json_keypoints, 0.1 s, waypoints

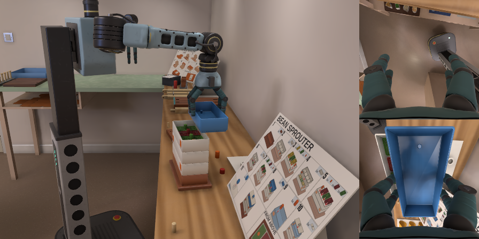R 272 -571 246, 0 0 -100, 95 -33 0, 84, tips 19 -49 131, 19 51 131, -19 51 131, -19 -49 131. L 343 308 302, 0 0 -100, -34 -94 0, 112, tips 19 66 131, 19 -66 131, -19 -66 131, -19 66 131. Base. Camera -284 -1367 543, 47 82 -32, 87 -49 1
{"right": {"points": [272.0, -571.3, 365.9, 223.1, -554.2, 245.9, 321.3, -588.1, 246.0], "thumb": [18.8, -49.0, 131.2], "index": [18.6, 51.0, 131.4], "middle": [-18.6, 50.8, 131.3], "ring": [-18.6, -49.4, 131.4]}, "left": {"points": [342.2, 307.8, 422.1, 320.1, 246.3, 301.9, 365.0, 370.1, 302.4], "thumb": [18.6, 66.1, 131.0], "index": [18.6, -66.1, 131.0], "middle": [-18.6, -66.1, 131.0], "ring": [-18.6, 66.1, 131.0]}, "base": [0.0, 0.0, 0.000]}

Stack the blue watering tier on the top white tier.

{"right": {"points": [253.0, -562.4, 362.6, 210.6, -547.5, 242.5, 295.9, -576.9, 242.6], "thumb": [18.8, -31.2, 131.0], "index": [18.6, 23.2, 130.2], "middle": [-18.6, 22.8, 130.2], "ring": [-18.6, -22.5, 130.0]}, "left": {"points": [342.3, 307.9, 422.1, 320.2, 246.2, 302.0, 365.1, 370.1, 302.3], "index": [18.6, -66.2, 131.0], "middle": [-18.6, -66.2, 131.0]}, "base": [0.4, 0.5, 0.001]}
